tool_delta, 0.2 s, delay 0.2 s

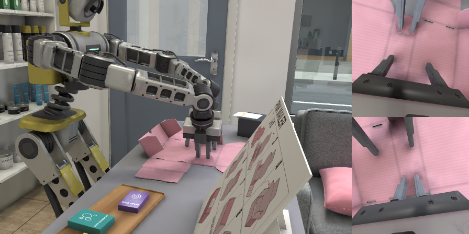R 98 369 994, 10 93 36, 97 -1 -26, 20. L 97 374 1094, -14 85 -51, -96 0 26, 85. Base. Camera 392, 1 25 97, 100 -3 0

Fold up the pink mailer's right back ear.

R510502462497492544500 L506508500506499491487
